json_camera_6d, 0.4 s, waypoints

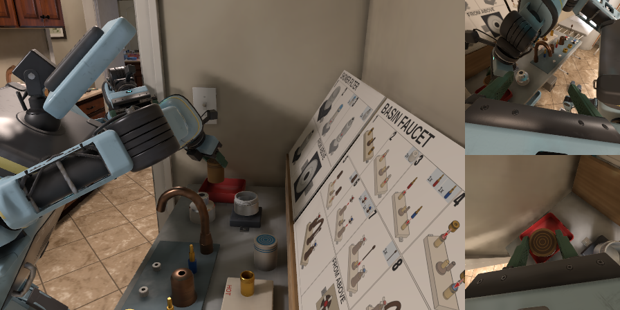R -50 19 1058, 43 51 74, 79 19 -58, 51. L -262 -95 993, 44 72 -54, -90 29 -34, 110. Camera 503, -2 -94 -34
{"right": {"position": [-0.050, 0.019, 1.058], "rotation": [0.438, -0.840, 0.321, 0.789, 0.188, -0.585], "gripper": 0.051}, "left": {"position": [-0.262, -0.095, 0.993], "rotation": [0.082, -0.633, -0.769, -0.895, 0.292, -0.336], "gripper": 0.110}}

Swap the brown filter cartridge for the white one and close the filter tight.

{"right": {"position": [-0.041, 0.022, 1.073], "rotation": [0.438, -0.841, 0.319, 0.789, 0.189, -0.585], "gripper": 0.034}, "left": {"position": [-0.262, -0.096, 0.993], "rotation": [0.082, -0.634, -0.769, -0.895, 0.293, -0.336], "gripper": 0.110}}
